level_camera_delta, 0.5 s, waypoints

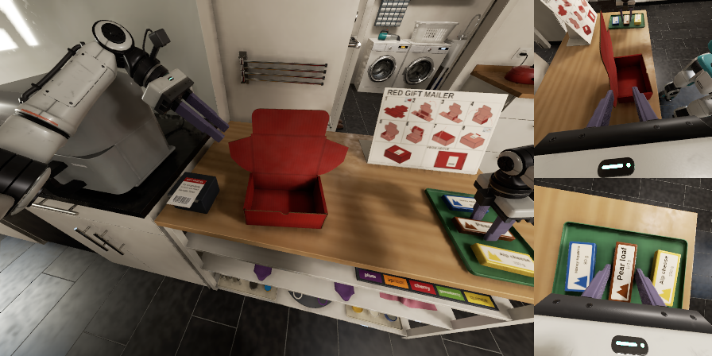R 652 481 278, 37 93 -8, -21 0 -98, 58. L -123 245 424, 71 70 -7, -7 -3 -100, 44. Base. Head 0 45. Camera 1364, 0 70 71, 100 0 0

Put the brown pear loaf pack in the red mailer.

R500500500500500500494 L500500500 B500500500 E499500
